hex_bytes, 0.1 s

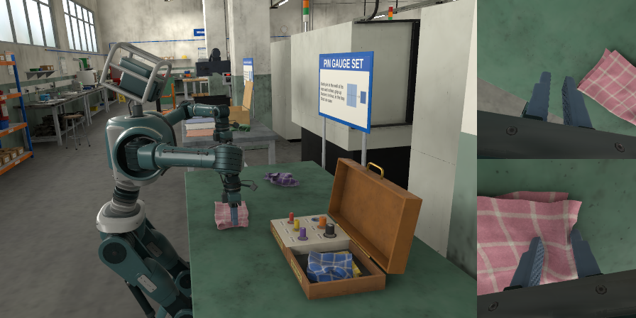R -44 610 1357, 1 100 -7, 16 -7 -98, 33. L -87 437 1706, 1 100 1, 48 0 -88, 16. Base. Camera 634, -1 26 97, 100 5 0

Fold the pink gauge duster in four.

80080F7BB81F806810B38800800800800800800DB4800800800
